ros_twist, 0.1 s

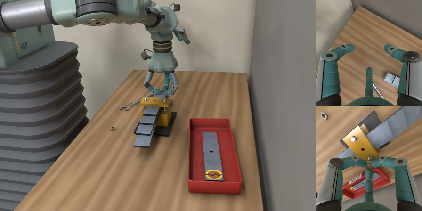R 498 87 957, -1 0 -100, 90 44 -1, 13, tips 0 -15 132, 12 6 132, -12 6 131. L 498 418 1040, 57 25 -78, 75 -55 37, 80, tips 0 48 147, 41 -24 147, -41 -24 147. Base. Camera 698 -824 1368, -21 87 -44, 98 21 -4

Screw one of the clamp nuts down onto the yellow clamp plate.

right_twist: {linear: {x: -0.001, y: -0.003, z: -0.012}, angular: {x: 0.00, y: 0.00, z: 0.00}}
right_gripper: {position: 0.000}
right_thumb: {thumb_x: 0.000, thumb_y: 0.000, thumb_z: 0.000}
right_index: {index_x: 0.000, index_y: 0.000, index_z: 0.000}
right_middle: {middle_x: 0.000, middle_y: 0.000, middle_z: 0.000}
left_twist: {linear: {x: 0.000, y: 0.000, z: 0.000}, angular: {x: 0.00, y: 0.00, z: 0.00}}
left_gripper: {position: 0.080}
left_thumb: {thumb_x: 0.000, thumb_y: 0.000, thumb_z: 0.000}
left_index: {index_x: 0.000, index_y: 0.000, index_z: 0.000}
left_middle: {middle_x: 0.000, middle_y: 0.000, middle_z: 0.000}
cmd_vel: {linear: {x: 0.000, y: 0.000}, angular: {z: 0.00}}
